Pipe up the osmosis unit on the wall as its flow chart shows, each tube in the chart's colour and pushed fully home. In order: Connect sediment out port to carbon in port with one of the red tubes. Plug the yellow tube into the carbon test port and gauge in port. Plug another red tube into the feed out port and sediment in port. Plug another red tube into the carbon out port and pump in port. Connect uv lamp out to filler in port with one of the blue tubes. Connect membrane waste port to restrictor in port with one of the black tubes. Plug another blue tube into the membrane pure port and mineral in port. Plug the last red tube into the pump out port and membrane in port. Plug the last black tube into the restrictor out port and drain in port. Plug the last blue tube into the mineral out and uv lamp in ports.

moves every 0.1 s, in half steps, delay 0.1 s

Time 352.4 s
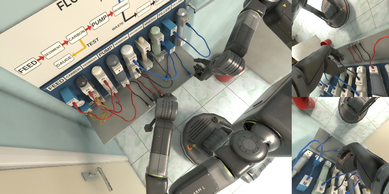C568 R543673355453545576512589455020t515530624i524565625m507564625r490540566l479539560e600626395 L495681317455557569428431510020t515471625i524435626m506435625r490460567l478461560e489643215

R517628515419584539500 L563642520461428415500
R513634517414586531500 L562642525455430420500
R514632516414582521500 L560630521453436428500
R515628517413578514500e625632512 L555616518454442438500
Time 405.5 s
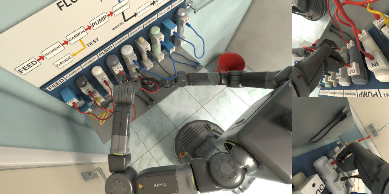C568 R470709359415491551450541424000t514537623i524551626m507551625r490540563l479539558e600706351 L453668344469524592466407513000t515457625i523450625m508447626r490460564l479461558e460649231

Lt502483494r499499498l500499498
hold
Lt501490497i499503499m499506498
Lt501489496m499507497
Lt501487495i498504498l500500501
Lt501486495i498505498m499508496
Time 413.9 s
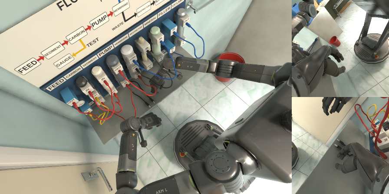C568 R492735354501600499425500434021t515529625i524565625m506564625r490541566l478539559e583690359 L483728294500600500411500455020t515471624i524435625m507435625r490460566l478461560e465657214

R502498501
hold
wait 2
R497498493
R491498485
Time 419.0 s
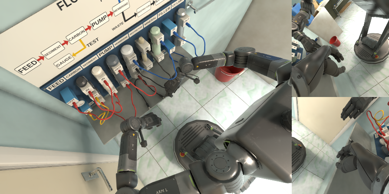C568 R514738348500600500425500433019t515530624i524564626m506564625r490540564l479539558e607689374 L483728294500600500411500455020t515471624i524435625m507435625r490460566l478461560e465657214

hold
R504496498
R506492494
R511484490
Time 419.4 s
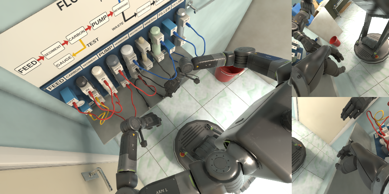C568 R514738348500600500425500433021t515529624i524565625m506565625r490540566l479539559e607689374 L483728294500600500411500455020t515471624i524435625m507435625r490460566l478461560e465657214

R515478483
R516474482
R516476482
R513482487
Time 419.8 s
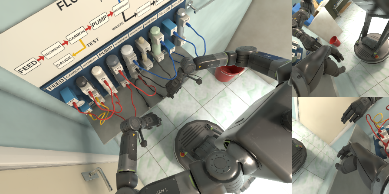C568 R517733344500600500425500433021t515529624i524565625m506565625r490540566l479539559e609688375 L483728294500600500411500455020t515471624i524435625m507435625r490460566l478461560e465657214

hold
R504494498
hold
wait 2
R486500503500498500500
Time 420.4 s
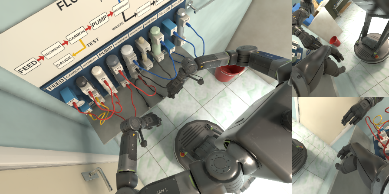C568 R518732344500600500425500434021t515529624i524565625m506565625r490540566l479539559e610688375 L483728294500600500411500455020t515471624i524435625m507435625r490460566l478461560e465657214

R468500506500494500500
R442502513500488500500
R423502518500486500500
R412504520500484500500
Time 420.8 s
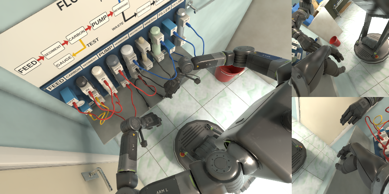C568 R510733345501600500429501430021t515529624i523565625m506565625r490540566l479539559e599686373 L483728294500600500411500455020t515471624i524435625m507435625r490460566l478461560e466657214

R413502519499484502500
R429502515501486503500
R450500511501490503500
R477500507
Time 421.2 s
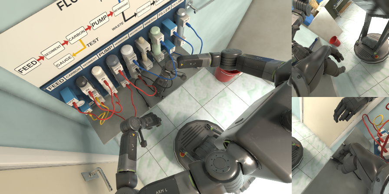C568 R494734348500600500436500423021t515529624i523565625m506565625r490540566l479539559e583682366 L483728294500600500411500455020t515471624i524435625m507435625r490460566l478461560e465657214

hold
R502498501
hold
hold
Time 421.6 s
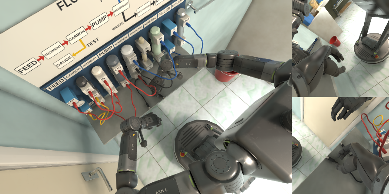C568 R492734349500600500437500422021t515529624i523565625m506565625r490540566l479539559e582681366 L484728294500600500411500455020t515471624i524435625m507435625r490460566l478461560e465657214

hold
R508500495
R514502492
R520510491
R519518488500498500500
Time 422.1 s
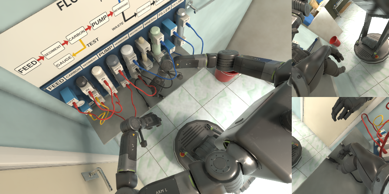C568 R493734348500600500437500422021t515529624i523565625m506565625r490540566l479539559e584682366 L483728294500600500411500455020t515471624i524435625m507435625r490460566l478461560e465657214

R515526491
R510526495
R506518499
Rt500502500i500497500m500498500
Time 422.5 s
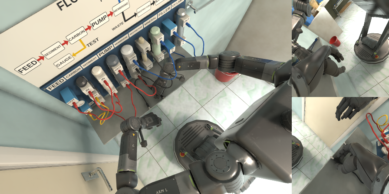C568 R495739347500600500438500422021t515529624i523565625m506565625r490540566l479539559e585684366 L483728294500600500411500455020t515471624i524435625m507435625r490460566l478461560e465657214

R502500501t500504500i500495500m500495500
Rt500504500i500495500
Rt500504500i500495500m500495500
Rt500503500i500495500m500495500
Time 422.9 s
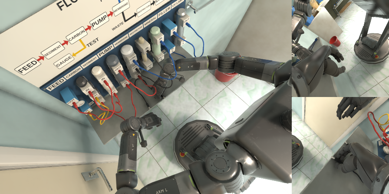C568 R495740347500600500438500422012t515533624i524560625m506560625r490540566l479539559e585685365 L483728294500600500411500455020t515471624i524435625m507435625r490460566l478461560e465657214

Rt500501500m500495500
R503498499t500502499i500499499m500499499
Rt501507498i499498499m500499499r500501499l500500499
Rt501512496i499496498m500497498r500500497l500500497
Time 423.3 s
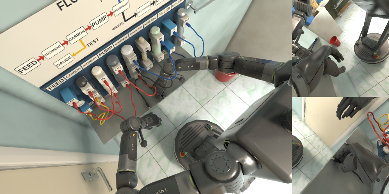C568 R495740347500600500438500422010t515532624i524558625m506558625r490540566l479539559e585685365 L483728294500600500411500455020t515471624i524435625m507435625r490460566l478461560e465657214

Rm500496498l501500497
Ri499494498m500495498r500500497
R507494500500502500500r500500497l501501498
R516488501l500500498
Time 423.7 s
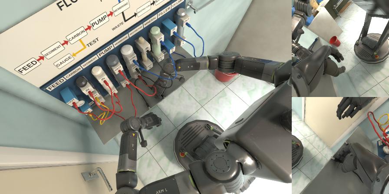C568 R495740347500600500438500422008t515535624i524558625m506558625r490540562l479539556e585685365 L483728294500600500411500455020t515471624i524435625m507435625r490460566l478461560e465657214

R542486505500506500500r500500497l500500498
R567486506500512500500l500500498
R593494509500516500500r500501497l500501498 L503498499500504500500
R601502509500518500500 L504498500500508500500
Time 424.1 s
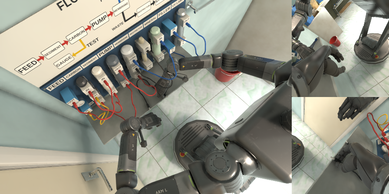C568 R502738348500600500434500424008t515535624i524557625m507558625r491540559l479540554e592686369 L483728294500600500411500455020t515471624i524435625m507435625r490460566l478461560e465657214

R596510508500516500500 L502498504500512500500
R577514508500514500500t501508498i499496499m499496498l500500499 L501498510499512502500
R549512505t500503499i500499499m500499499l500500499 L496500528499514502500
R524506503498504499500t500499500i500501500m500501500r500500501l500500501 L495504549500516500500
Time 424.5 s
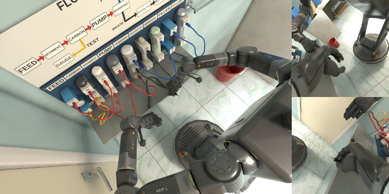C568 R520740350500600501426500433008t515534624i523558625m506558625r491541557l479540552e614690375 L483728295500600500408500462020t515471624i524435625m507435625r490460566l478461560e465658218

Rt500499500i500501500l500500501 L490508572500516500500
R503500502497500498500t500498500i500502500m500502500 L486510586500516500500
R501502503489500491500t500498500i500503500m500503500 L484510594500514500500
R496502507477500483500t500495500i500507500m500507500r500500502l500500502 L483508595500514500500
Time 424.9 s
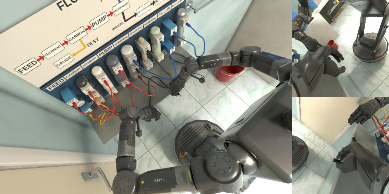C568 R522741350500600500426500433011t515533624i524559625m506559625r491541558l478540553e615690375 L481730307500600500404500470020t515471624i524435625m507435625r490460566l478461560e463663230

R492504509466500472500r500498503l501498503 L479508586502510501500
R490508513457500464500r500498503l501498503 L475508574501506503500
R491506511461500464500i500502500r500500502l501499503 L475506551
R493504507470500469500r500500502 L482502533
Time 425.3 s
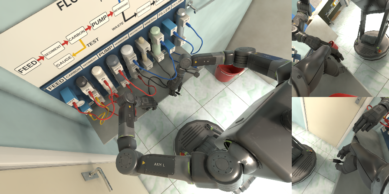C568 R521742351517597480425499433023t515528624i524565625m506566625r491539561l479539556e605689373 L477732323500600500403500477020t515471624i524435625m507435625r490460566l478461560e464667248

R498500503483500482500t500499501r500500502l500500502 L490500515
Rr500500502
Rl500500502
Rr499500502
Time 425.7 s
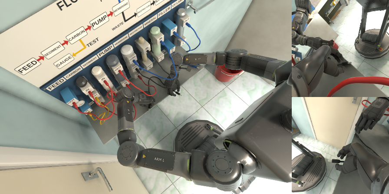C568 R520742351530589466425500434024t515527625i524566625m506566625r491539564l479538558e597687371 L474733328500600500403500477020t515471624i524435625m507435625r490460566l478461560e465667253

Rr499501501
Rr500501501
Rr500501501
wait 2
R506498499500488500500 L503502502500506500500
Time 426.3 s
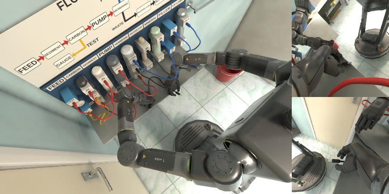C568 R520742351530589467425500434024t515527625i524566625m506566625r490540566l479539560e597687371 L474733328500600500403500477020t515471624i524435625m507435625r490460566l478461560e465667253

R506498499502476501500 L504510505500512500500
R504498500502470501500 L505520508500516500500
R503498502500472500500t500504500i500498500m500497500 L503528507500514500500
R504498500500480500500t500506500i500496500m500495500 L502528504
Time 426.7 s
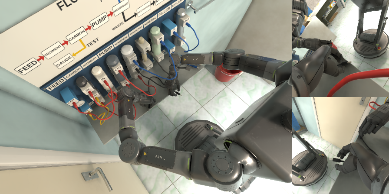C568 R521742352534590472435500424024t515527625i524566625m506566625r490540566l479539560e592686370 L474736329500600500401500485020t515471624i524435625m507435625r490460566l478461560e466668256

Rt500506500i500496500m500495500 L502522501t500498500i500503500m500502500
Rt500506500i500496500m500495500 L503510499t500495500i500505500m500504500
Rt500505500i500495500m500495500 Li500505500m500499500
Rt500506500m500495500 Lt500496500i500505500
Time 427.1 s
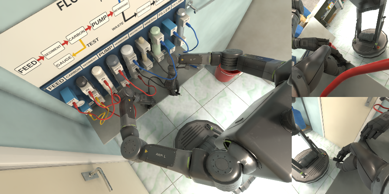C568 R521742352536590474441500419011t515535625i524561625m506560626r490540566l479539560e589684369 L475740329500600500401500487014t515467624i524440625m507438625r490460566l478461560e467670259

Rt500501500i500495500m500499500 Lt500496500i500505500
Rt501506498i500499499m500498499 Lt500496500i500506500
Rt501510496i499497498m500496497r500500498l500501498 Lt500499499i500502499
Rt502514495i499496498m499494497r500500497l501500497 Lt501495498i499503498m500502499r500500499l501500499
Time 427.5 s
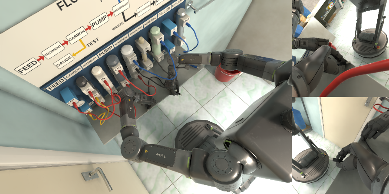C568 R521742352536590474441500420009t515536625i524560625m507559626r490540566l479539559e589684369 L475740329500600500401500487012t515466625i525443626m507435625r490460566l478461560e467670259

Rl501500497 Lt501490497i498504498m499504499r500500497l501500497
Rr500500497l501500497 Lt502489497i498505498m499505499
Rt501511496i499494498r500500497 Li499506498r500500497l501500497
Rt501510497l500500498 L507494500500498500500i499508497m500503499r500500497l501499497
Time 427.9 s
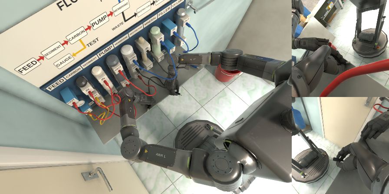C568 R521743352536590474441500420007t515537624i524560625m506559625r490540562l479539556e589684369 L474740329500600500401500487008t515463624i524442626m506438624r490460564l479461557e467670259

Rr500500497l500500498 L514490500500494500500t501493498i499507498m500502499r500500497
L536486499500484500500t501494498i499506498m500501499r500500497l500500498
Rr500501497l500501498 L558486498499474502500m500501500r500500497l500500498
L577496498499466502500l500500498
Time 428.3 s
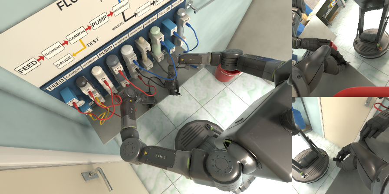C568 R521743352536590474441500420007t515537624i524560625m506558625r490540559l479539553e589684369 L480738329500600500403500478008t515464624i524443625m506438624r490460560l479461554e466670255

L581506499500462500500r500499498l500499498
Rr499501499l500501499 L572512498501466498500
L555512499501474498500t501495499i499504499
L529506499501486498500t500498500i500501500m500501500
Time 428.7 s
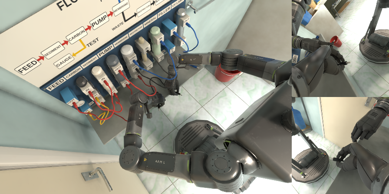C568 R521743352536590474441500420007t515537624i524560625m506558625r490541557l478541552e589684369 L493740329500600499410500457006t515463624i524444625m506438624r490459558l479460552e466672248

Rt500511497r500501499l500501499 L514502500t500502500i500498500m500499500r500501501l500501501
Lt500510501i500489501m500493501r500501504l500502502
L503498499t500510501l500501505
Li500493500r500501503
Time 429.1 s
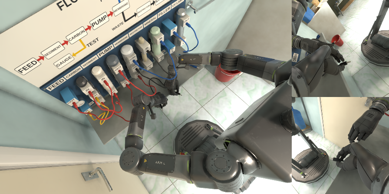C568 R521743352536590474441500420007t515537625i524560625m506558625r490542556l478542551e589684369 L495741329500600500411500455018t515469624i524437626m506433625r491460561l478461554e466672247

Lt500504500m501500500r500500502
Lr500500502l500500502
Lm500502500r500500502
Lr500500502l501500502
L502498501498500499500
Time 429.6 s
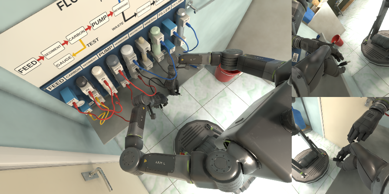C568 R521742352536590474441500420007t515537625i524560625m506558625r490542556l478542551e589684369 L494741329500600500411500455023t515472624i524434625m506434625r491460564l478461558e466672247

L500500504490496494500r500500502
L497502508478492486500r499499501
L495504511461486476500
L494506513451482469500
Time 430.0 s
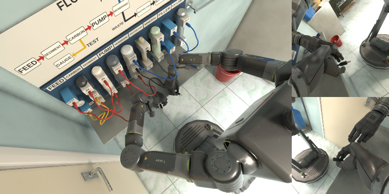C568 R521742352536590474441500420007t515537625i524560625m506558625r490542556l478542551e589684369 L494741329509599487413502451023t515472624i524434625m506434625r490460566l479461559e467673253

L494508513451484472500
L495506511462488481500
L499502506478494491500
R503496499
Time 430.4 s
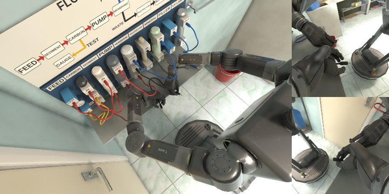C568 R521743352536590474441500420007t515537625i524560625m506558625r490542556l478542551e589684369 L493742331525590464418500443023t515472624i524434625m506434625r490460566l479461559e472675266

hold
L504498498500500500500
hold
L503498499
hold
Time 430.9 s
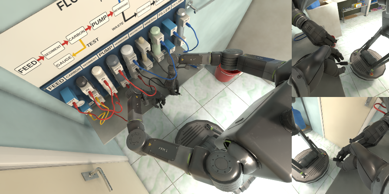C568 R521742352536590474441500420007t515537625i524560625m506558625r490542556l478542551e589684369 L493742331526589463418500443023t515472624i524434625m506434625r490460566l479461559e472675266

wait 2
L503498499t500498500i500502500m500503500
Lt500496500i500505500m500505500
Lm500505500
Ri498493498r500501499 Lt500496500i500505500m500505500
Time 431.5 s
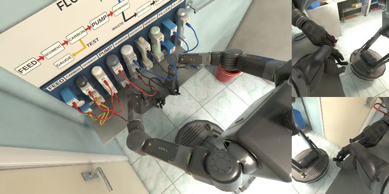C568 R521742352536590474441500420007t515537625i524560625m506558625r490542556l478542551e589684369 L493742331526589463418500443016t515469624i524438625m506438625r490460566l479461559e472675266

Lt500497500i500505500m500505500
Lt500497500i500505500m500505500
Lt500499500i500505500m500501500
Lt500501500i500505500m500499500
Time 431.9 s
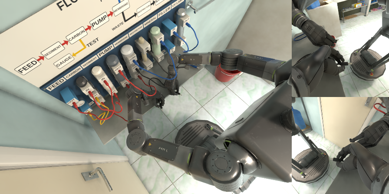C568 R521742352536590474441500420007t514537625i523560625m506558625r490543556l478542551e589684369 L494742331526589463418500443010t515468624i524443626m506442626r490460566l479461559e472675266

Lt500499500i499503500m500501499
Lt501494499i499502499m500504499
Lt501489497i499502498m500506498r500500497l500500498
Lt501491498m500504499
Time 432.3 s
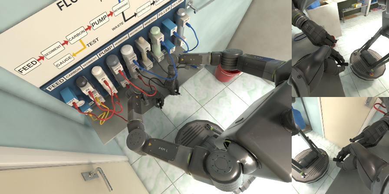C568 R521742352536590474441500420007t514537625i523560625m506558625r490543556l478542551e589684369 L494742331526589463418500443008t515467625i524445626m506443625r490460565l479461559e472675266

Lt501491497i499504498m500505498r500500497l501500497
Lt501491498i499505499r500500497
Ll501499498
Lr500500497l500500498
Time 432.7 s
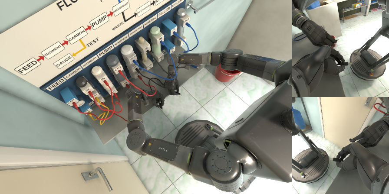C568 R521742352536590474441500420007t514537625i523560625m506558625r490543556l478542551e589684369 L494742331526589463418500443008t515467625i524445626m507443625r490460561l479461556e472675266

Lt500490497i499505498m499506498l500500498
Lt501489497r500499497l500500498
R505496496t501515494i499492497m500493497 L504496498t501485495i498507497m499508496l500499498
R508494491499500502500t502516494i499491497m500492497 L507494493t501484494r500499498l500499498
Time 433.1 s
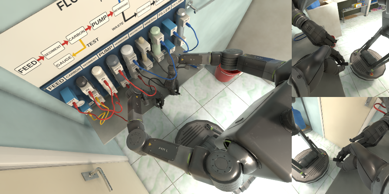C568 R521742352536590474441500420007t514537625i523560625m506558625r490543556l478542551e589684369 L494742331526589463418500443007t515467625i524445625m506444626r490459559l479460553e472675266

R515492483499500506500 L513488482i498508497m500508496r500499498
R524490473497502512500m500492496 L520484475t501483494l500499499
R537488464494502525500 L529478469507504500500r500499499l500499499
R547484459493500541500 L533474466515508498500m499508496r500499499
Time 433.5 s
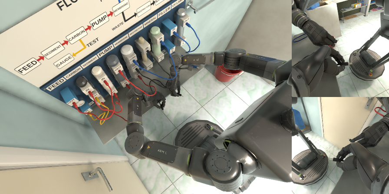C568 R524741348531591473440496420007t514537624i524559625m506558625r490543556l478542551e594686370 L496740328526589463418500443006t515466624i524445625m506444625r490458557l478459552e470674263

R557482462497496562500t502517493i499492497 L538468465531514496500t501482494r500498499
R564480465501494581500 L543466465545518495500
R570478471509492595500 L549464467561524496500i498509497m500509496
R573478477518490603500e679534456 L552468469573528496500
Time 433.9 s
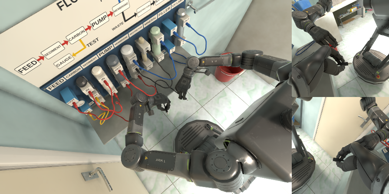C568 R534738341484595473452469418006t514537624i524559625m506558625r490543556l478542551e627696371 L504734321525596487412516456006t515466624i524445625m506444625r490457556l478458551e467674246

R572476491531490605500e672522444 L556472471586530502500
R567474506545492601500 L557476477596530506500
R555466525559492591500 L553478483605528514500
R544458539569492578500 L545480493610526520500
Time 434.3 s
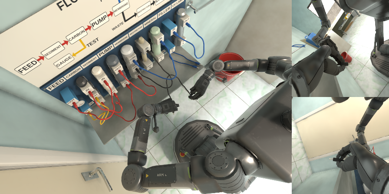C568 R545732342429570493479470407006t514538624i525559625m506558625r490543556l478542551e657697361 L515729319523589539405530489006t515466624i524446625m506444625r490457556l478458551e469676227

R529450556579488566500 L533480504613522526500
R513446570586486554500 L516478520614518533500
R498442579595484545500 L499474535612510539500
R489444582596484539500 L484474549611504546500
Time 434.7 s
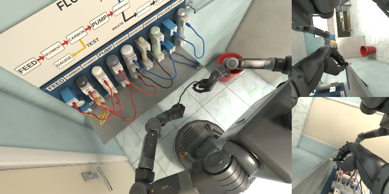C568 R548721354408535515491518402006t514538624i525559625m506559625r490543556l478542551e668692360 L518723323517544588401507516006t515466624i524446625m506444625r490457556l478458551e477682213

R483450584600482536500 L476474558607496551500
R482458578598482535500 L472474560601490554500
R482468574594482535500 L470474559593486556500
R481478568585486534500 L468474558582482554500
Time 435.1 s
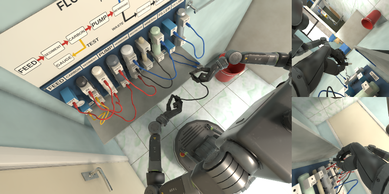C568 R544711369401501515490572431006t514538624i525560625m506559625r490543556l478542551e669689362 L513716335508484598406467502006t515466624i524446625m506444625r490457556l478458551e492698213

R476486568574488532500 L465478563571480549500
R470494566560492528500 L461482570559478542500
R463498567546494521500 L455486576545482533500
R458504563526498514500 L450488580532486525500
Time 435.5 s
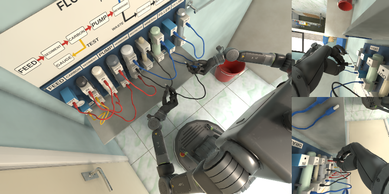C568 R539708382403478505478591465006t514538624i525560625m506559625r490543556l478542551e664693361 L506711347506448585420447473006t515466624i524446625m506444625r490457556l478458551e504711224

R456504560514498508500 L447490578518490516500
R453506556507500504500 L446494575509494508500
R460502548 L449496567
R469500538 L455498557
